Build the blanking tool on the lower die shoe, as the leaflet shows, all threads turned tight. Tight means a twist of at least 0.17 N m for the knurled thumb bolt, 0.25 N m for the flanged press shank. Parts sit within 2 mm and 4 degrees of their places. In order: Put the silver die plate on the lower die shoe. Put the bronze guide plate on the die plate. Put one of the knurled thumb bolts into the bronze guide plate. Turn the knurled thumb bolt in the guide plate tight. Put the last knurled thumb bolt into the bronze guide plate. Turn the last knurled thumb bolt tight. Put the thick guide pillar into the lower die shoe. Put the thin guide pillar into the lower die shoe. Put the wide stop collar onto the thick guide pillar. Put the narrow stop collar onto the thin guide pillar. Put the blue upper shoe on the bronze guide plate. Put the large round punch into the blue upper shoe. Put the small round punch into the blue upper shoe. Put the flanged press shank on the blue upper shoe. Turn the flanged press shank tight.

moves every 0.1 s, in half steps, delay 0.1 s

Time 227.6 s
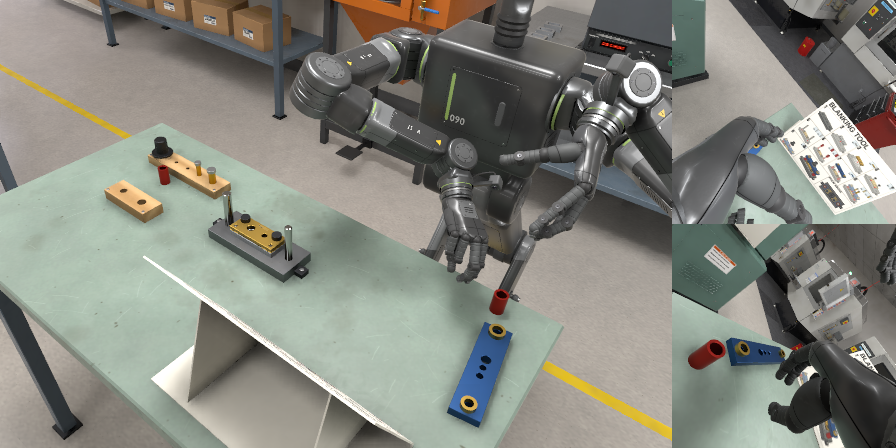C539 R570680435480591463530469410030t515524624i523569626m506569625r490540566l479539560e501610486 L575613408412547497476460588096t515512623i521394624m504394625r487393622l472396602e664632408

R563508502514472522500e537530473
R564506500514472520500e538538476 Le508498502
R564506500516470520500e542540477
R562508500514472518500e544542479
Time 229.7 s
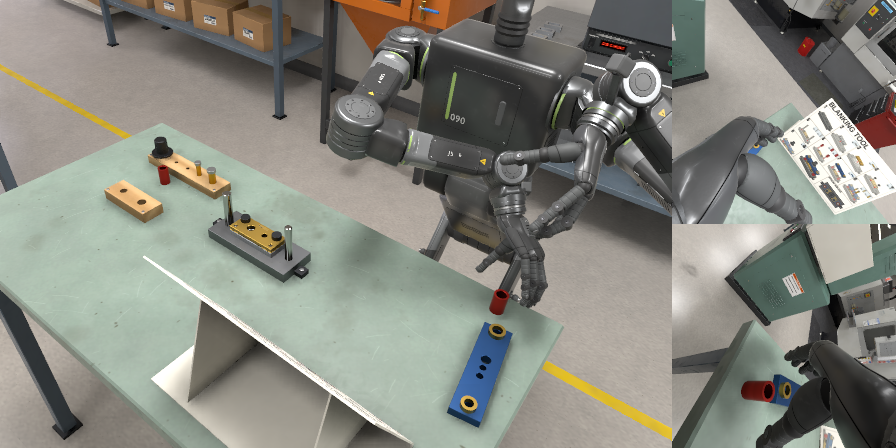C539 R595687435467590471568501426096t515488623i521606624m504606625r488600623l471599605e517627477 L575613408412547497476460588096t515512623i521394624m504394625r487393622l472396602e665631408

R500520500t500512502i500492501m500491500r500491499l500494503e499534504
R498536500t500513501i500488501m500488500r500490499l500492504e498560510
R498538502498500500500t500511500m500488500r500490499l500494503e497558512
R498526502t500509499m500488500r500488500l500494503e500538508
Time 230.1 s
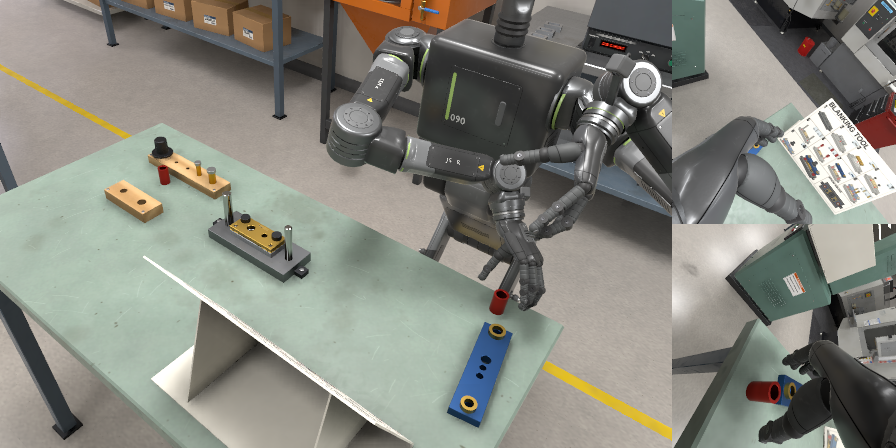C539 R595692435468590471568501426083t515499625i521596627m504598625r488597622l472598606e516633478 L575613408412547497476460588096t515512623i521394624m504394625r487393622l472396602e665631408

R500514502t500511500i500494499m500488500r500487500l500493503e501520504
Rt500511500i500491500m500488500r500487500l500490502
Rt500505500i500490500m500495500r500495500l500489501
Rt500503500i500491500m500495500r500496500l500496500
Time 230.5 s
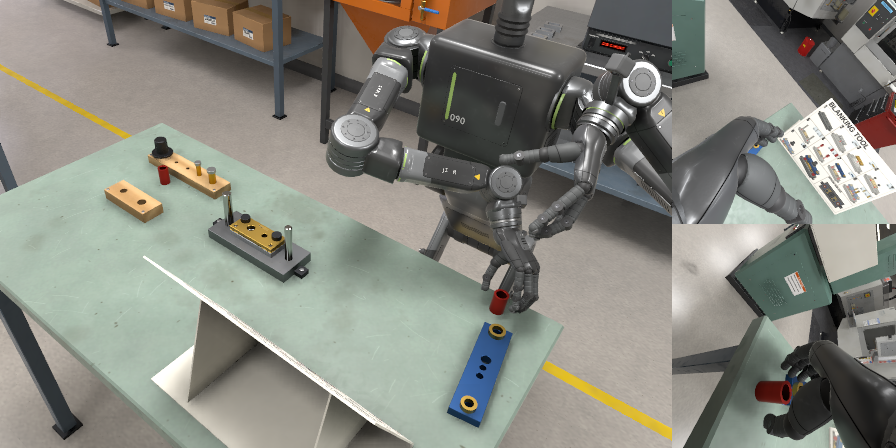C539 R595695435468590470568500426058t515511625i521587626m504583625r488582621l472589609e516638479 L575613408412547497476460588096t515512623i521394624m504394625r487393622l472396602e665631408

Rt500502500i500497500l500496500
Rt500499500m500499500
Rt500499500i500499500m500499500l500496500
Rt500504500i500494500m500495500r500495500l500497500
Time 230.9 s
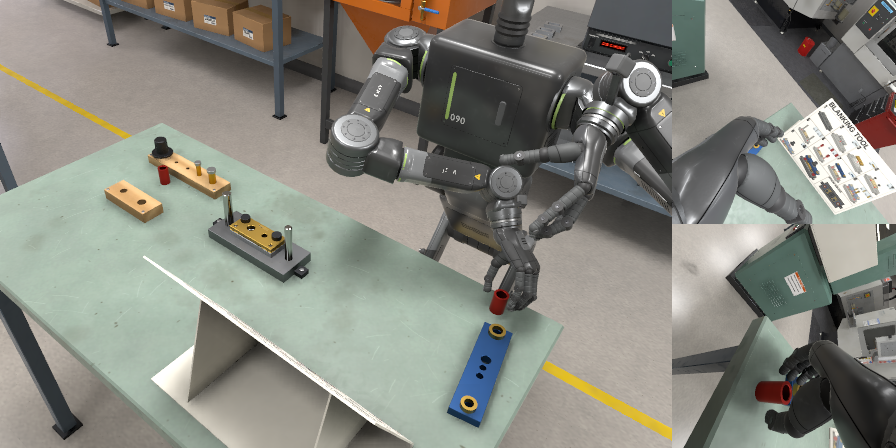C539 R595695435468590470568500426050t515514625i521580626m504578625r488578621l472581610e516638479 L575613408412547497476460588096t515512623i521394624m504394625r487393622l472396602e665631408

Rl500496500
Rt500505500i500494500m500495500r500495500l500496500
Rt500505500i500493500m500495500r500495500l500496500
Rt500504500i500493500m500495500r500495500l500496500
